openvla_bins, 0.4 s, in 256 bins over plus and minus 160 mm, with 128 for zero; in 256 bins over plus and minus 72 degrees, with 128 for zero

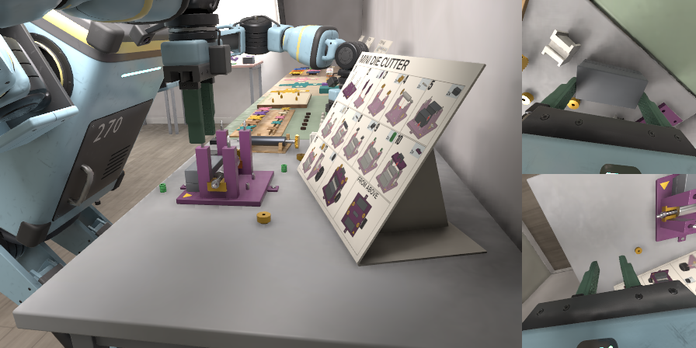R -82 -61 564, 5 94 33, 19 -33 92, 37. L 248 -116 1121, 4 94 32, 97 -11 20, 104. Base. Camera 311, -4 -94 -33

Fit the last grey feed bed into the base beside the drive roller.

128 128 128 128 128 128 85 128 122 126 128 128 128 213 128 128 128
